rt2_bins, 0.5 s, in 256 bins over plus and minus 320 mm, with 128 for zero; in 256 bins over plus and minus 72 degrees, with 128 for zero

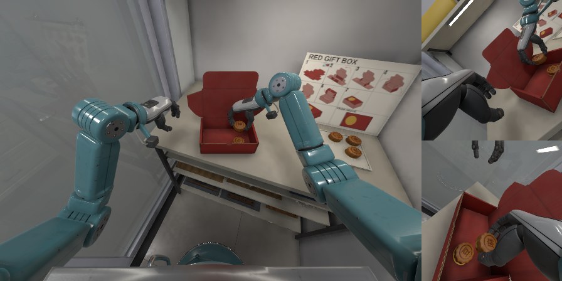R 585 -117 898, -1 0 -100, 50 87 -1, 44, tips 15 14 124, 21 73 125, 4 73 125. L 520 130 979, 35 -14 -93, -86 35 -38, 36, tips 15 -22 124, 21 -72 125, 4 -73 125. Base. Head 0 50. Camera 166 0 1305, 64 0 -77, 0 -100 0

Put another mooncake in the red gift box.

0 138 128 99 127 128 146 178 128 128 128 128 128 128 128 128 128 128 128 128 128 128 128 160 128 128 128 128 128 128 128 128 128 128 128 128 128 128
